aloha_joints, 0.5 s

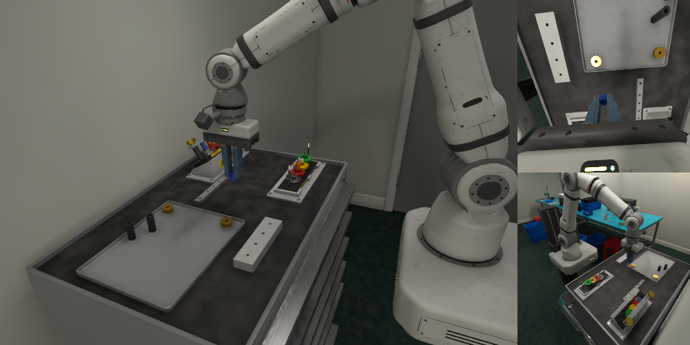R joints -13 18 104 0 57 -75, 541 114 105, 1 0 -100, 100 -3 1, 11. Torso joints 517. Base. Camera 207 726 457, 36 -81 -46, -92 -40 -2
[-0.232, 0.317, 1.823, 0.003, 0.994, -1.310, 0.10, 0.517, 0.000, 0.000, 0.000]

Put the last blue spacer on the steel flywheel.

[-0.017, 0.141, 2.028, -0.001, 0.970, -1.522, 0.00, 0.517, 0.000, 0.000, 0.000]
